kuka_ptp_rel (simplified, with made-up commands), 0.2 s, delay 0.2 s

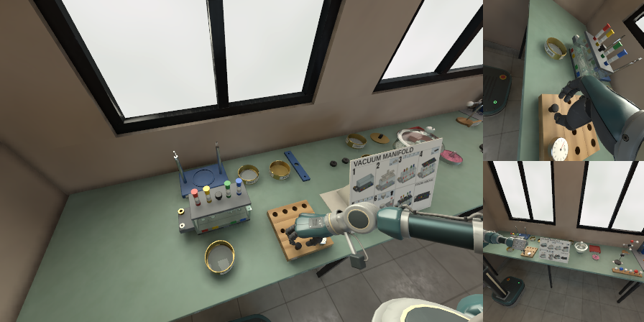R joints 53 92 -95 124 101 -25 -54, 307 -259 88, 0 1 -100, 44 90 1, 32, tips 15 23 124, 24 70 125, 6 70 125, -10 40 66, -21 39 60. Torso joints 780. Base. Head -12 46. Camera 130 -22 702, 68 -14 -72, -21 -98 0

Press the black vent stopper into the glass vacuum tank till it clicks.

PTP_REL {A1 -0.95, A2 -1.25, A3 -0.68, A4 -1.49, A5 0.82, A6 1.08, A7 -1.70}
GRIP(26.2)
SET_thumb({thumb_x 0.9, thumb_y 5.1, thumb_z -1.0})
SET_index({index_x 0.0, index_y -1.6, index_z -0.5})
SET_middle({middle_x 0.0, middle_y -1.6, middle_z -0.5})
SET_ring({ring_x 0.0, ring_y 0.0, ring_z -1.1})
